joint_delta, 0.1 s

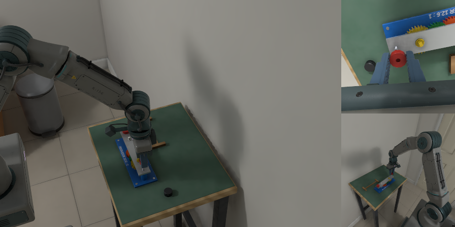R joints 15 27 -1 104 1 48 -9, 536 -140 94, 1 0 -100, 13 99 0, 26. Torso joints 499. Base. Camera 333 -948 1014, 26 70 -66, 93 -37 -2

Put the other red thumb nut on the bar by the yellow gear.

R507498501510500491488475
